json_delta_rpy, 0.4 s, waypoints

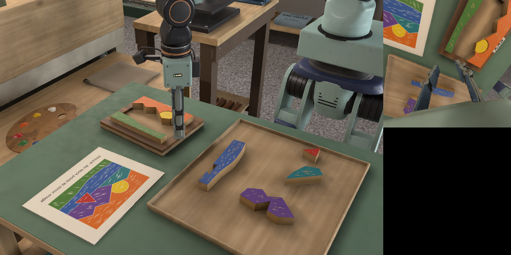R 556 -195 81, 0 0 -100, -74 -67 0, 49. Base. Camera 1167 304 601, -66 -50 -56, -60 80 0

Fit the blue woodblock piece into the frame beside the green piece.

{"arm": {"position": {"x": -13.7, "y": 79.2, "z": -1.1}, "rotation": {"roll": 0.3, "pitch": -0.1, "yaw": 32.7}}}
